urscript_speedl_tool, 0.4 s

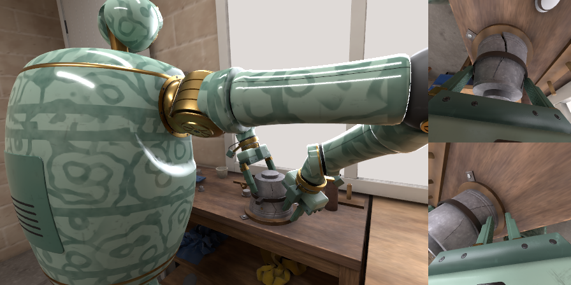R 198 331 575, -20 87 45, 36 49 -79, 26. L 148 275 669, 29 91 -31, 74 -1 67, 110. Base. Camera 371, -1 19 98, 100 7 0

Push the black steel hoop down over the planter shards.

speedl(in_tool([0.000, 0.000, 0.000, 0.00, 0.00, 0.01]), a=5) # right
rq_move(194) # right
speedl(in_tool([0.007, 0.000, 0.013, 0.00, 0.00, 0.00]), a=5) # left
rq_move(0) # left
set_base([0.000, 0.000, 0.000])
